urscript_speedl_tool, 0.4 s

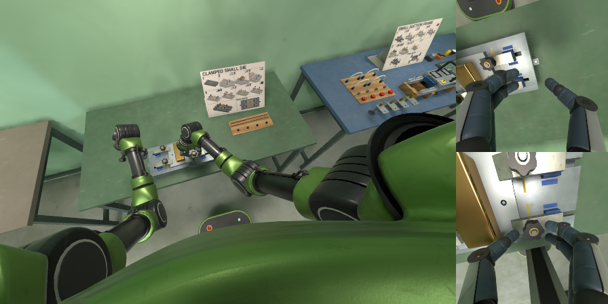R -200 863 401, 14 99 3, 96 -14 25, 41, tips 0 -29 146, 12 29 146, -12 29 147. L -472 786 356, 1 100 0, -100 1 4, 41, tips 0 30 145, 12 -29 146, -12 -29 147. Base. Camera 957, 0 90 43, 100 0 0

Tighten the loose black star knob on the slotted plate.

speedl(in_tool([-0.014, 0.023, -0.085, 0.02, 0.00, 0.02]), a=5) # right
rq_move(114) # right
set_thumb([0.000, -0.036, 0.000]) # right
set_index([0.000, 0.034, -0.001]) # right
set_middle([0.000, 0.036, 0.000]) # right
speedl(in_tool([0.088, 0.044, -0.024, 0.01, 0.00, -0.19]), a=5) # left
rq_move(113) # left
set_thumb([0.000, 0.037, 0.000]) # left
set_index([0.000, -0.036, 0.000]) # left
set_middle([0.000, -0.035, 0.000]) # left
set_base([0.000, 0.000, 0.000])
